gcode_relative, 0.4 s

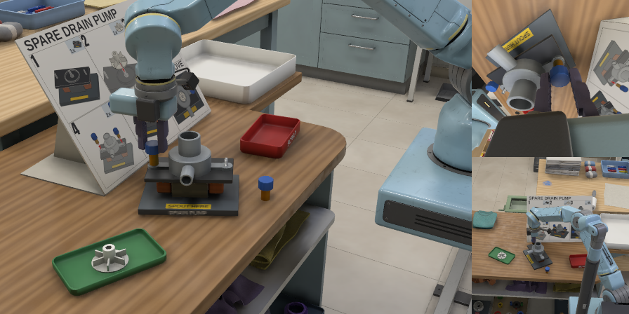R 504 428 107, 0 0 -100, 98 19 0, 25. Camera -48 1151 547, 43 -78 -46, -87 -49 1

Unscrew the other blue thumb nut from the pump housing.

G91 G1 X6.4 Y-7.5 Z0.1 A0.1 B0.5 C45.5 S0.0
